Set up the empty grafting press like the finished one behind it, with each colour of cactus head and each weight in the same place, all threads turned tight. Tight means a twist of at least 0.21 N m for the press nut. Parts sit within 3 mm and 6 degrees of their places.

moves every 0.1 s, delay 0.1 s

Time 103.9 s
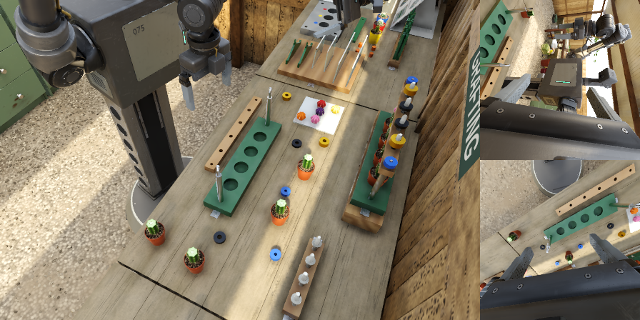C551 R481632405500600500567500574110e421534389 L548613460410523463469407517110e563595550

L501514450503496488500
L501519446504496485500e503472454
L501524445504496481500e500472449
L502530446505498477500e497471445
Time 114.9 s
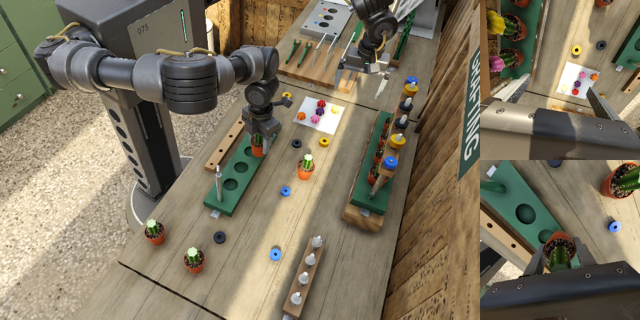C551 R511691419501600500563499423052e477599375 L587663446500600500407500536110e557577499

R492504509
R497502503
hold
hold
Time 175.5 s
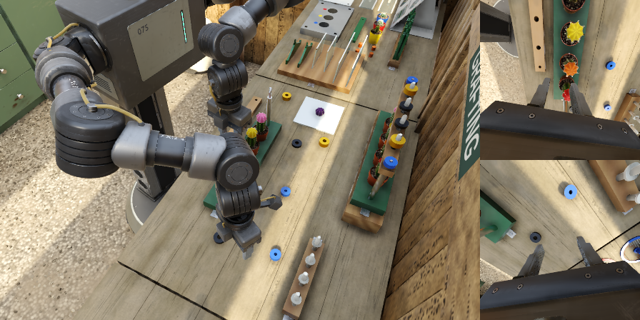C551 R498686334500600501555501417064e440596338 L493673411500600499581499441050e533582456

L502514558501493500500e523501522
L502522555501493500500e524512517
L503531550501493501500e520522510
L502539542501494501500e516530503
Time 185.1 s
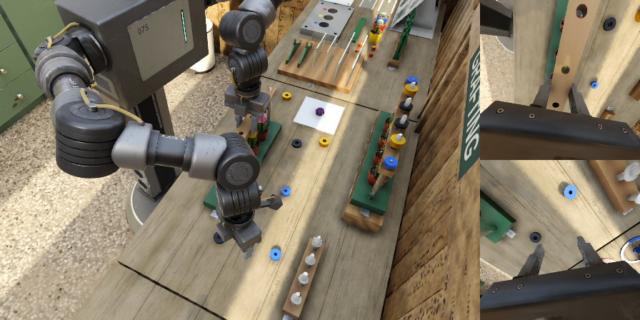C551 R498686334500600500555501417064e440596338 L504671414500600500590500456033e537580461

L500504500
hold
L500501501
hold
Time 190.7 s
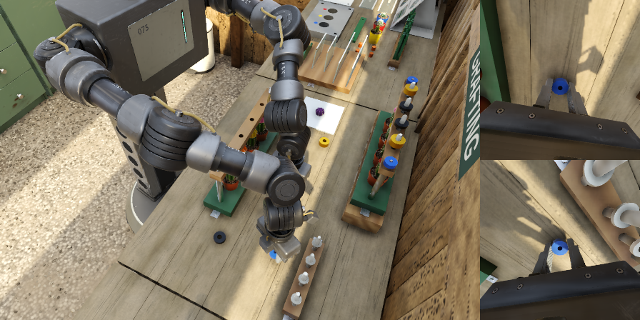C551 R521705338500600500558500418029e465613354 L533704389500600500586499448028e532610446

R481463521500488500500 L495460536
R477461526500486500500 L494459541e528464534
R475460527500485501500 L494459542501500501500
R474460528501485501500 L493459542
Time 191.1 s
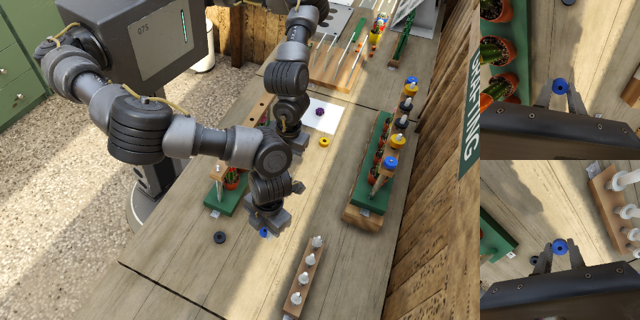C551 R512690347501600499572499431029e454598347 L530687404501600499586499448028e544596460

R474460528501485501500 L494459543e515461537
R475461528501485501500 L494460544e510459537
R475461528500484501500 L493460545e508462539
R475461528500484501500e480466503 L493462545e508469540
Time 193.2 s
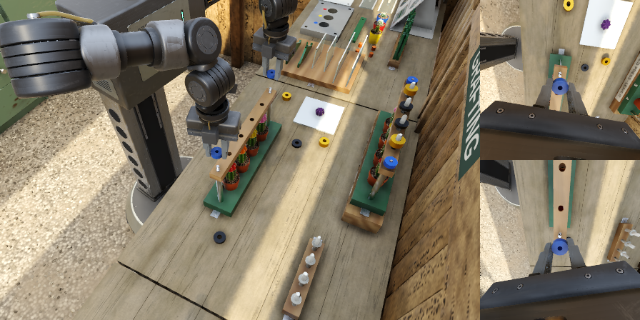C551 R485654376500600500598500480029e433567348 L523654453500600500586500448028e553568504

R500520500 L500520499
R501523500 L500522500
R501520500 L500520500
R500512500 L500513500
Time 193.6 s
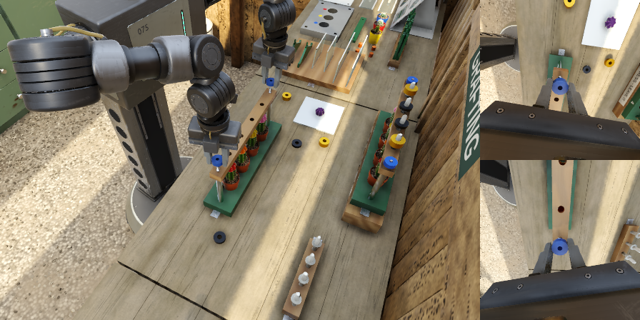C551 R486663376500600500598500480029e436572346 L523663452500600500586500448028e556574501

R499506500499500500500 L500506501
hold
L500500500
hold
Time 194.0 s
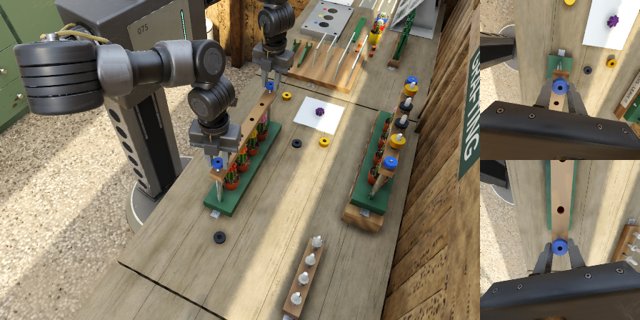C551 R486664376500600499598500480029e436573346 L523664452500600500586500448028e556575500

hold
R499501500 L500503500
R499498500 L500506500
R499490500 L500507500
R500482500 L500505500500504500500
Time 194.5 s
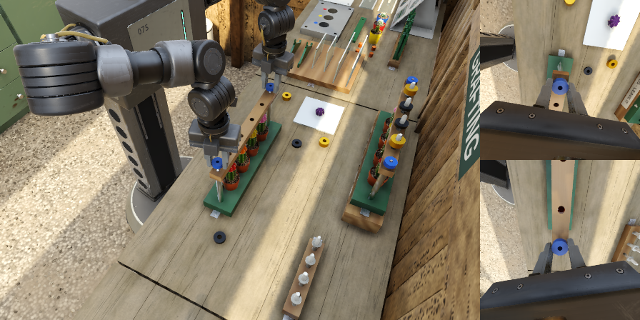C551 R485662376500600500598500480029e436572346 L523666452500600500586500448028e557577499

R500478500 L500502500500525500500e500499499
R500479501 L500501500500547500500
R500485500 L500501500499559500500
R500492499 L500501500500561500500e501500501
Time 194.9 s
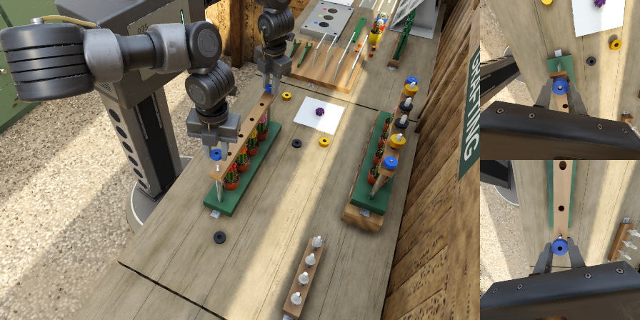C551 R485654376500600500598500480029e433567348 L523667452500600500545500411028e557577499

L500501500500562500500
R500499500 L500501500499562500500
L500501500499562500500e500500501
L500501500500561500500
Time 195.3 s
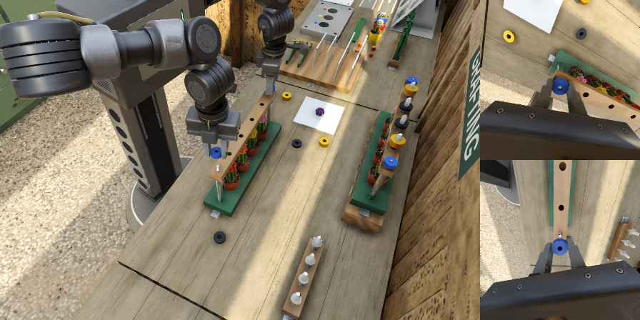C551 R485653376500600500598500480029e433567348 L523667453500600500459500409028e557577499

L500501500500562500500
L500501500500561500500e501501501
L500501500500561500500
R500500500 L500500500500562500500
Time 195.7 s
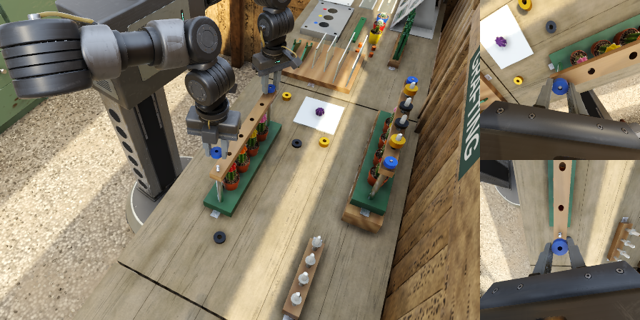C551 R485654376500600500598500480029e433567348 L523667453500600500404501473028e557577499

L500500500500562501500e500500501
L500500500500561501500
L500500500500561500500
L499500500500562500500e500500499
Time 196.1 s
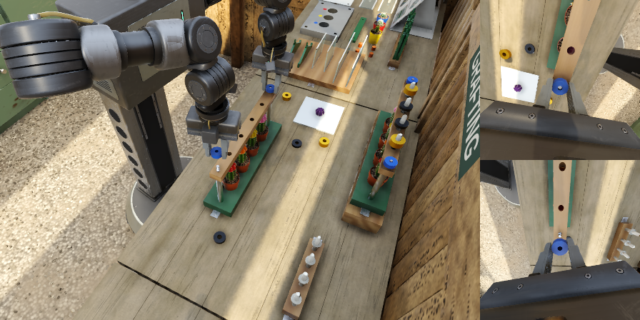C551 R485654376500600500598500480029e433567348 L523667453500600500419500559028e557577499

L499500500500561501500
L499500500500561501500
L499500500500561500500e500499500
L499500500500562500500
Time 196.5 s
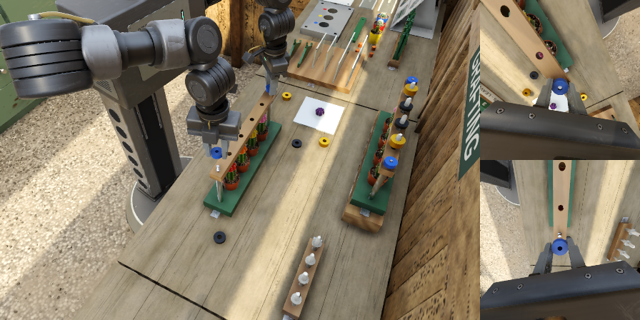C551 R486654376500600500598500480029e433567348 L523667453500600500494500600028e557577499

L499500500500562500500
L499500500500558500500e500500500
L499500501500537500500
hold
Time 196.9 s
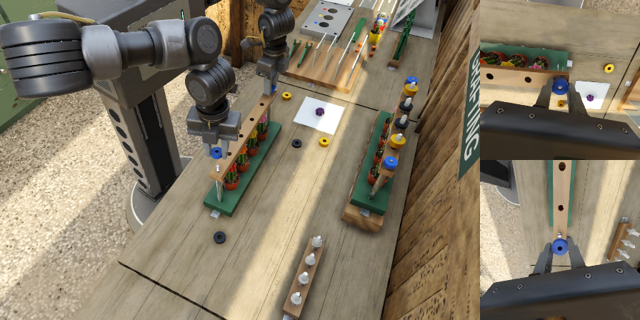C551 R485654376500600500598500480029e433567348 L523667452500600500564500577028e557577499

hold
L499500501500500500500
L499500501500500500511
hold
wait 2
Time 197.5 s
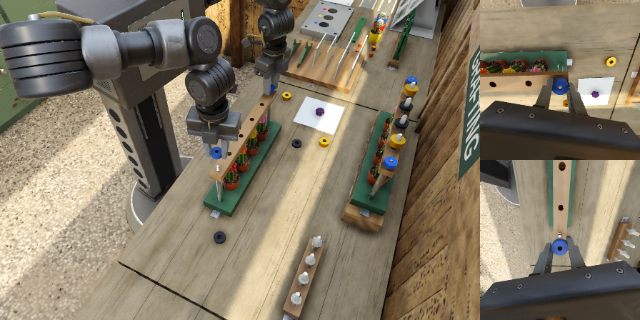C551 R485654376500600500598500480029e433567348 L523667453500600500566500575038e557577499

L500500500500496500500
R500502500 L500500500500477500500
R500506500 L500500500500455500500
R500513500e504505499 L500500500500443500500e499499501
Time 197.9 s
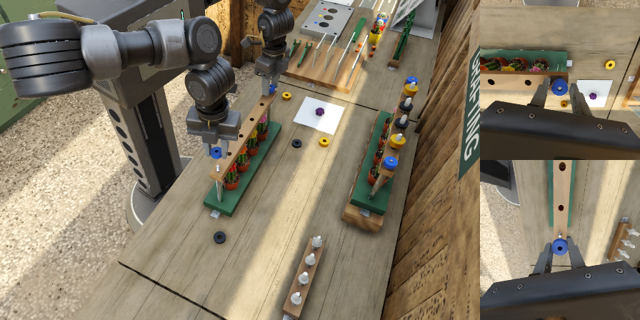C551 R485654376500600500598500480029e433568348 L523667453500600500548500588039e557577499

R500519500e506509497 L500500500500441500500
R500521500e507512496 L500499500500442500500
R500519501e506511496 L500499499500442500500
R499513500 L500500500500442500500
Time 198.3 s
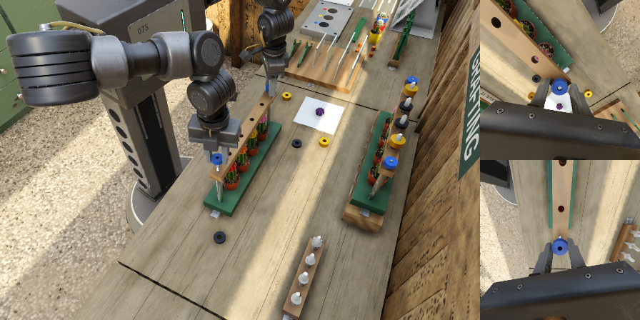C551 R485662376500600500598500480029e436572346 L523667453500600500466500594039e557577499

R500506500 L500500500500441500500
R500502500 L500500501500441500500e500500501
L500500500500442500500
L500500500500442500500
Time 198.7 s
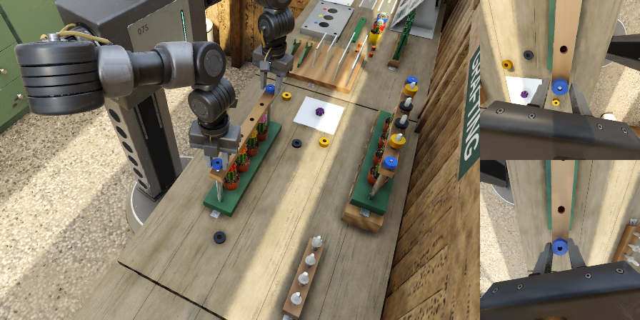C551 R485665376500600500598500480029e436573346 L523667453500600500407500537039e557577499

L499500500500441500500e500499500
L500500500500441500500
L500500500500441499500
L500500500500441500500e499499500
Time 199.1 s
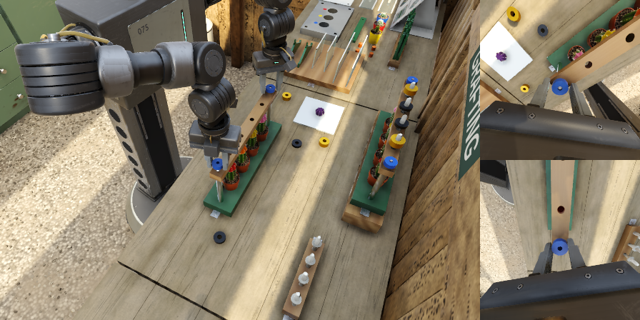C551 R485664376500600500598500480029e436573346 L523667453500600500411500455039e557577499

L500500500500442500500
L500499500500442500500
R500500501 L499500500500442500500
L500500500500441500500e499498499
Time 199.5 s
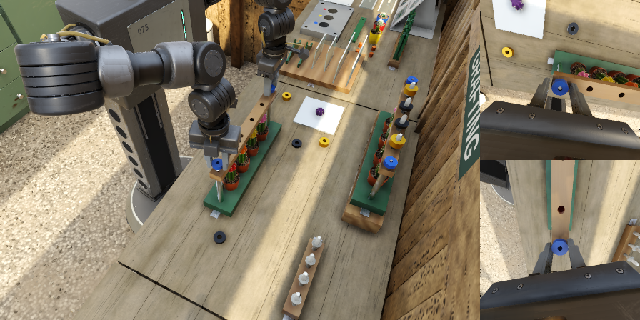C551 R485664376500600500598500480029e436573346 L523667453500600500474500403039e557577499

L500500500500441500500
L500500500500441500500
L500500501500441500500e499500500
L500500501500442500500
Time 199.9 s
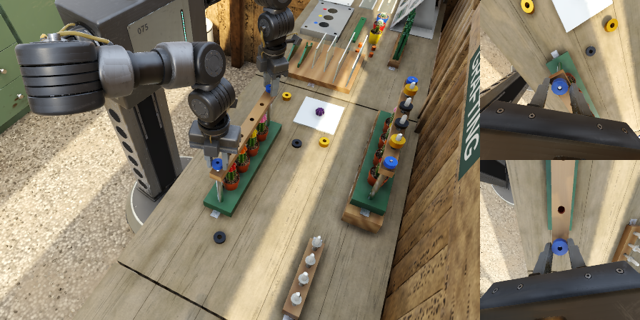C551 R485665376500600499598500480029e437573346 L523667452500600500556500417039e557577499

L499500501500442500500
L500500500500442501500e499499500
L500500500500446501461
L500499500500465500500
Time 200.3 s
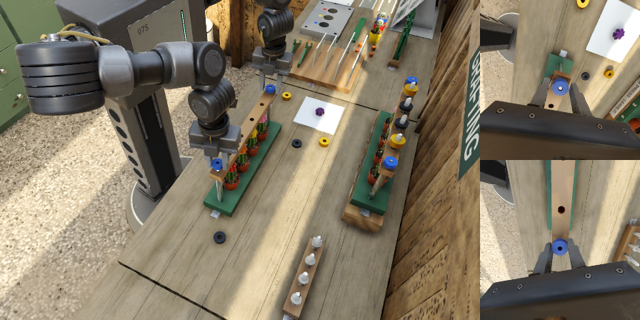C551 R485665376500600499598500480029e437573346 L523667452500600500599500486039e557576499

L500500501500486500500
hold
hold
hold
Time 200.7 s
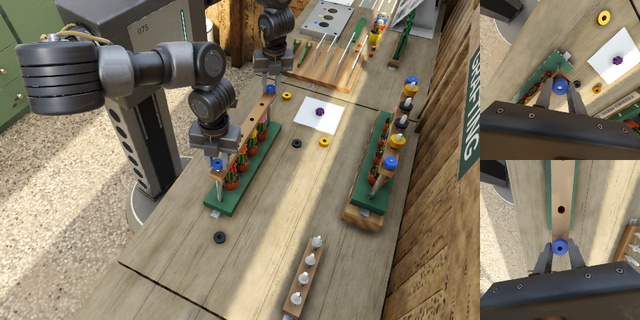C551 R485665376500600499598500480029e437573346 L523667452500600500600500507028e557576499

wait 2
R500503500 L500500501501524500500
R500506500 L500500501501547500500
R500507500 L500500501500558500500e499499500
R500505501500504500500 L500500500500559500500
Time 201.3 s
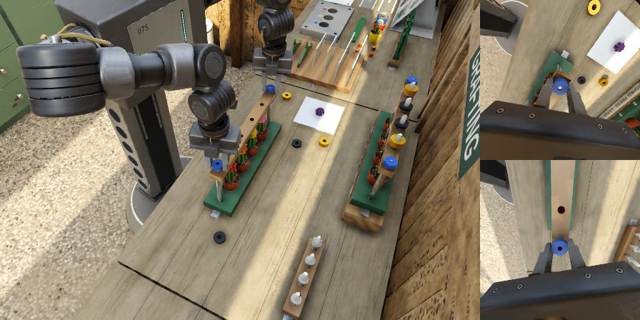C551 R485666376500600500598500480029e437574345 L523667452500600500594500465028e557577499

R500502501500525500500 L500500500500559500500
R500501501501547500500 L500500500500559500500
R500501501500559500500e500505497 L500500500500558500500e499499500
R500501501500561500500 L500500500500558500500
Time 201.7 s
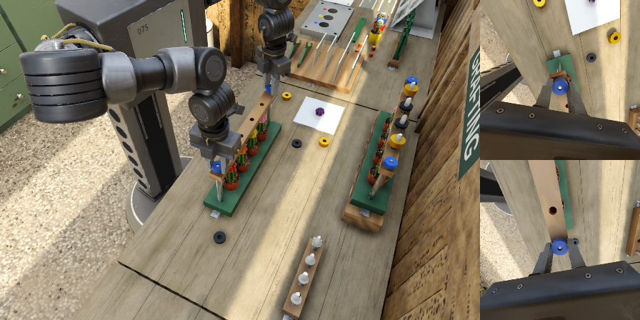C551 R485667376500600500580500440029e437576344 L523667453500600500535500407028e557577499

R500501501500562500500 L500500500500558500500
R501501501501563500500e501505498 L500500500500559500500e500499500
R501501501501563500500 L500500500500559500500
R501501501500562500500e500496502 L500500500500559500500
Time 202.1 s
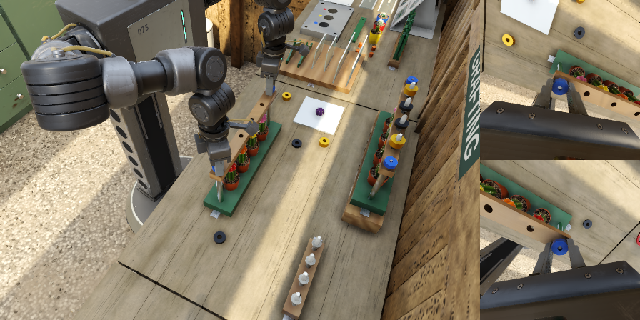C551 R485667376500600500504500400029e437578343 L523667453500600500454500411028e557577499

R501501501500561500500e500494503 L500500500500558500500
R501501501500562500500 L500500500500559500500
R501501501500562500500 L500500500500559500500e499499499
R500500501500563500500 L500500500500559500500
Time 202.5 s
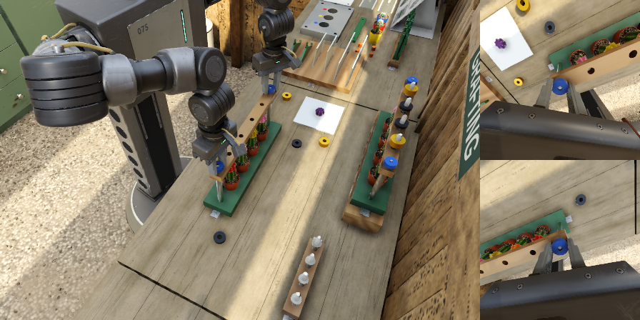C551 R485667376500600500425500434029e437577344 L523667453500600500403500476028e557577499

R500500501500562500500e500504498 L500500500500559500500
R500500501500562500500e500494503 L500500500500558500500
R500500501500562500500e500492504 L500500500500558500500
R500500501500562500500 L500500500500559500500
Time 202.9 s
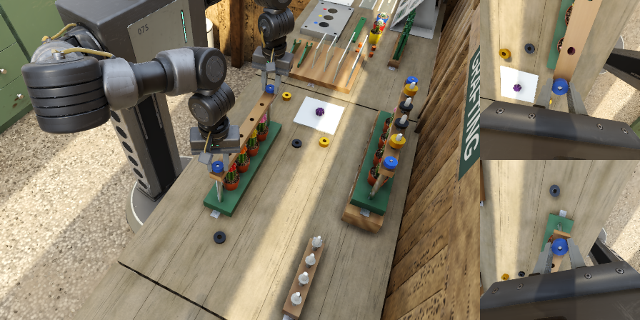C551 R485667376500600500401500517029e437576344 L523667453500600500417500556028e557577499

R500500501500562500500 L500500500500559500500e500500501
R500500501500562500500e500504498 L500500500500559500500
R500500501500561500500e500502499 L499501500500559500500
R500500501500561500500e500494503 L499501500500558500500
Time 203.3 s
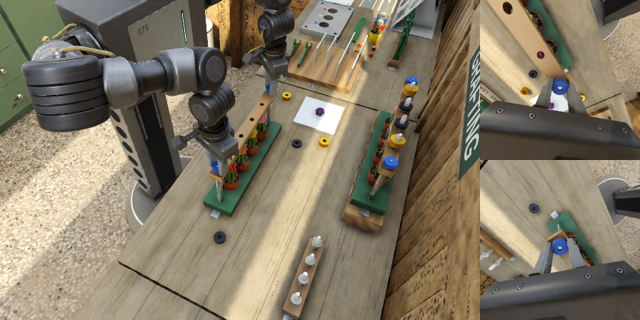C551 R485667376500600500451500587029e437578344 L523667453500600500488500599028e557577499

R500500501500562500500 L499501500500559501500
R500500501500557500500e500499500 L499501500500555501500
R500500501500538500500 L499500500500536500500
hold
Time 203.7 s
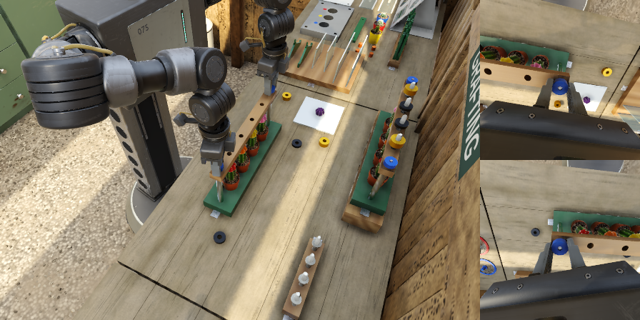C551 R485667376500600500531500595029e437577344 L523667453500600500562500578028e557577499

hold
R500500501500500500500
hold
R500500501500500500510 L500500500500500501511
hold
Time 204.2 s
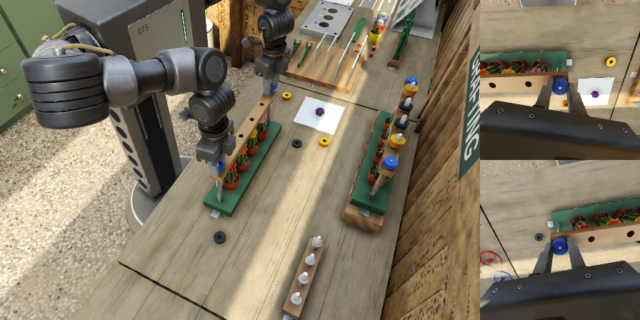C551 R485667376500600500537500593034e437577344 L523667453500600500566500575028e557578499

hold
hold
hold
hold
hold
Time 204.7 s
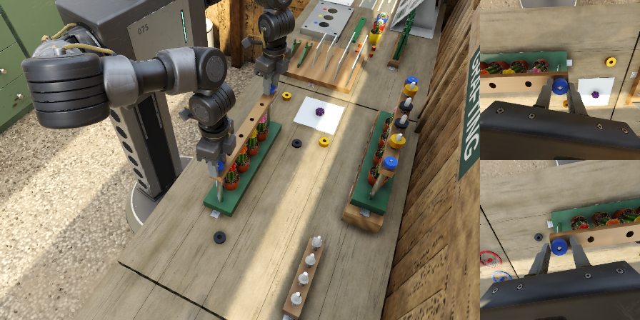C551 R485667376500600500537500593039e437577344 L523667453500600500566500575030e557578499

hold
R500500500500496500500 L499500501500496500500
R500500500500476500500 L499500500500477500500
R500500500500455500500 L500500500500455499500e499497500
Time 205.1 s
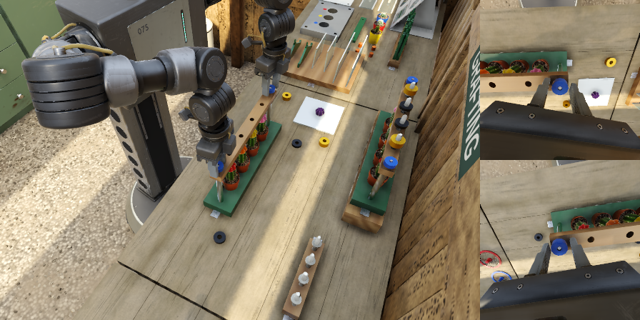C551 R485667376500600500531500595039e437577344 L523667453500600500562500579039e557578499

R500500500500444500500e499494503 L500500500500444500500
R499500500500441500500 L500500500500441500500
R500499501500441500500 L500500500500441500500
R500499501500441500500e499494503 L500500500500441500500e499498500
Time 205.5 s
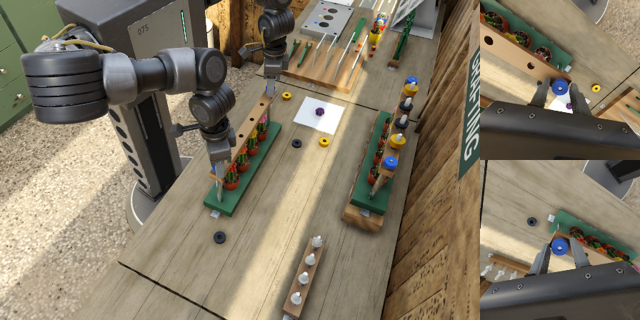C551 R485667376500600500454500589039e437575345 L523667453500600500487500599039e557578499

R500500500500441500500 L500500500500441500500
R500500500500441500500 L500500500500441500500
R500500500500441500500e500494503 L499500500500441500500
R500500500500442500500 L500500500500442500500
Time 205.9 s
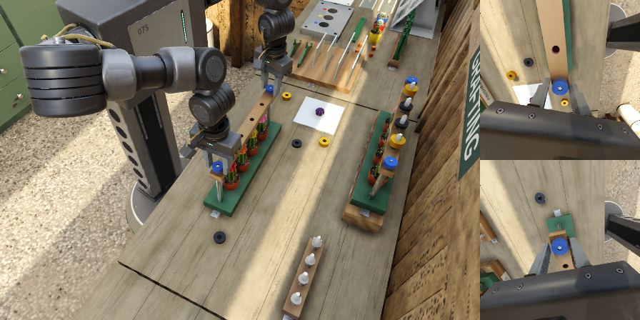C551 R485667376500600500403500525039e437573346 L523667453500600500417500556039e557578499

R500499501500441500500 L500500500500442500500e498497499
R499500500500441500500 L500500501500441500500
R500500500501442499500e499494503 L499499500500442499500
R500500500501441500500 L500500500500441500500
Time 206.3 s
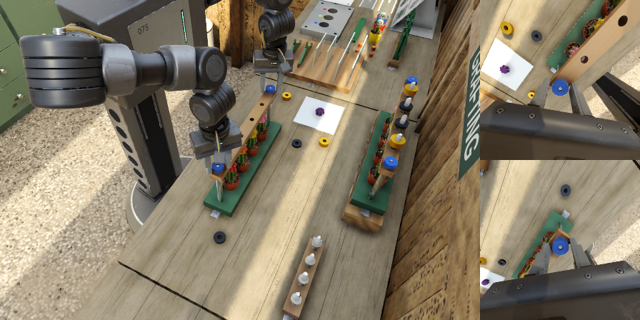C551 R485667376500600500417500444039e437571347 L523667453500600500403500476039e557577499

R500499500500441500500 L500500500500441500500
R500500500500442499500 L500500501500442500500e499499500
R500500500500442499500 L500500500500442500500
R499500500500442500500e500493505 L499499500500441500500
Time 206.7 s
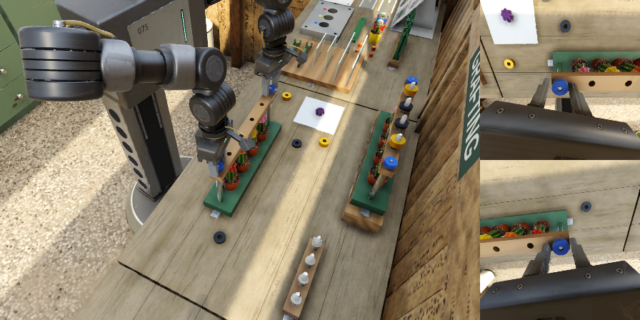C551 R486667376500600500487500401039e437569349 L523667453500600500454500411039e557577499

R499500500500441500500 L499500500500441500500
R500500500500441500500 L500500500500442500500e499498500
R500500501500441500500 L500500500500442501500
R500499500500442500500e500493505 L500499500500441500500
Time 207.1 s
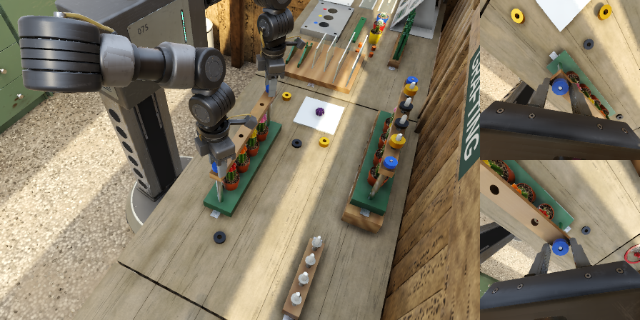C551 R485667376500600500566500425039e437567351 L523667452500600500536500407039e557577499

R500499500500442500500 L500500501501441500500
R500500500500441500500e500499500 L500500500500441500500
R499501500500442500500 L500500500500442500500
R500500500501445500461 L500500500500445500461e499498500
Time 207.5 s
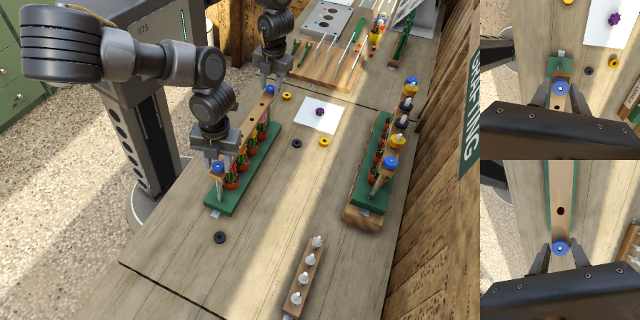C551 R485667376500600500600500499039e438566351 L523667453500600500594500465039e557577499

R500499500500465500500e499501499 L500500500500465500500
R500500500500486500500 L500500500500486500500
hold
hold
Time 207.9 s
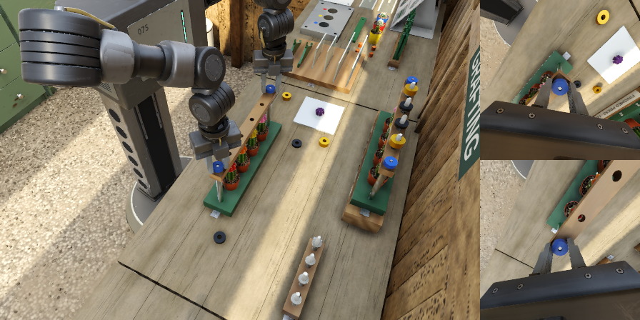C551 R485667376500600500591500540029e437566351 L523667453500600500600500506028e557577499

hold
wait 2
R500500500500524500500 L500500500500524500500
R500500500500547500500 L500500500500547500500
R500500500500558500500e500504496 L500500500500557500500e500499500
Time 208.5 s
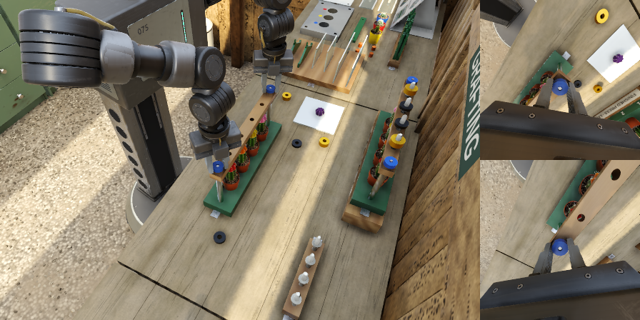C551 R485667376500600500598500519029e437567350 L523667453500600500599500484028e557577499

R500500500500558500500 L500500500500558500500
R500500501500558500500 L500500500500559500500
R500500501500558500500e500505497 L500500500500558500500e500500501
R500500501500558500500 L500500500500558500500
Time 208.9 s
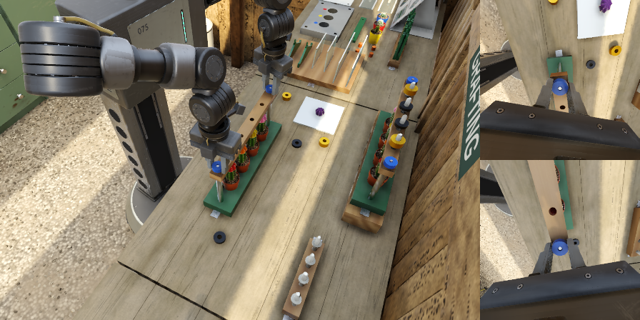C551 R485667376500600500580500440029e437569349 L523667453500600500554500416028e557577499

R500500501500558500500 L500500500500559500500
R500500501500558500500e500504497 L500500500500559500500e500499499
R500500501500559500500 L500500500500559500500
R500500501500558500500 L500500500500558500500
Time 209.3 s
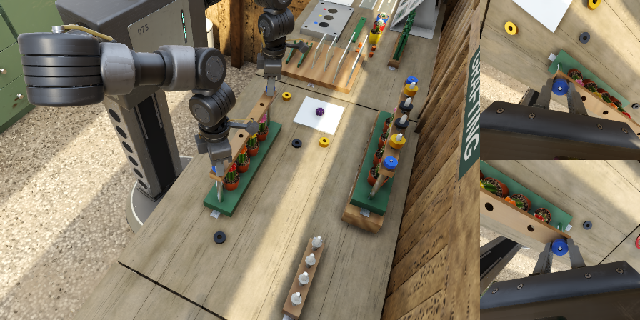C551 R485667376500600500508500400029e437571347 L523667453500600500473500404028e557577499

R500500501500558500500e500505497 L500500500500558500500
R500500501500558500500 L500500500500558500500
R500500501500558500500 L500500500500558500500e499498500
R500500502500558500500 L500500500500559500500
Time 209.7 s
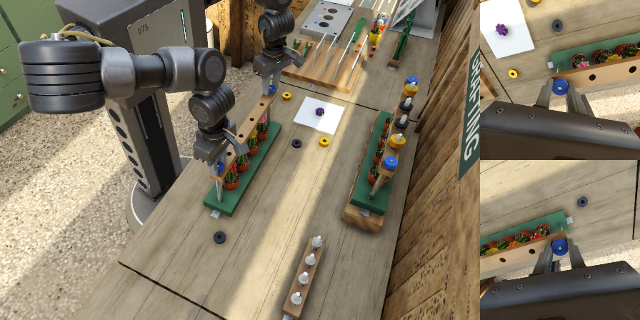C551 R485667376500600500431500427029e437574346 L523668453500600500410500456028e557577499

R500501502500558500500e501503499 L500500500500559500500
R500501502501558500500 L500500500500558500500
R500501502501558500500 L500500500499558500500e500499501
R500501502501558500500 L500500500500559500500
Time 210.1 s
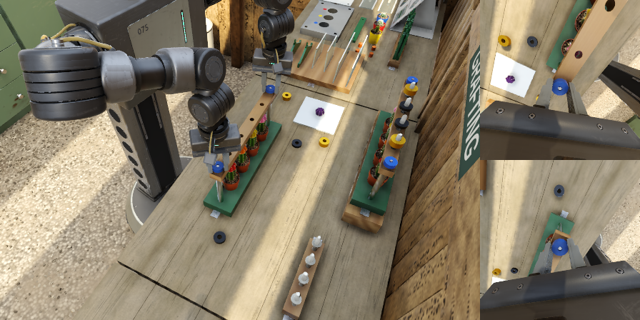C551 R485667376501600500400501503029e437575345 L523668453500600500407500538028e557577499

R500501502501559500500 L500500500500559500500
R500501502501559500500e501504499 L500500500500559500500
R501501502501558500500 L500500500500559501500
R501501502501558500500 L500500500500559501500e500499501
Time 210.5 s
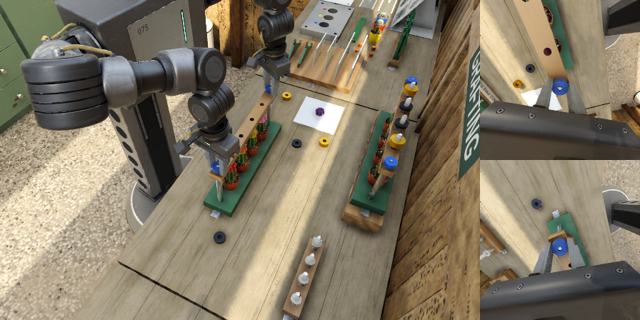C551 R485667376500600499436501577029e437577344 L523668453501600500468500595028e557578499

R501501501501558500500 L500500500500558500500
R501501501500558500500 L500500500500559500500
R501501501500554500500e501499501 L500500500500555500500
R501501501501535500500 L500500500500535500500
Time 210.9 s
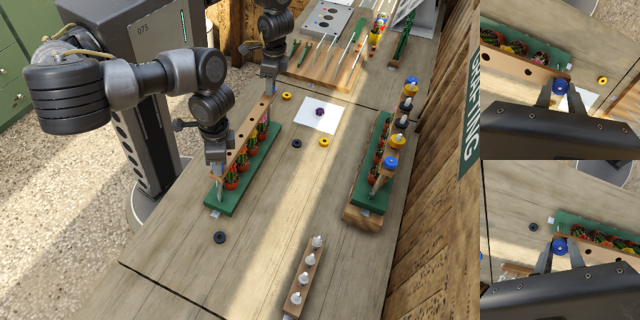C551 R485667376500600499513501599029e438579343 L523668453500600500549500587027e557578499

R501500501500514500500
L500500500500502500500
hold
R501500501500500499511 L500500500500500500512
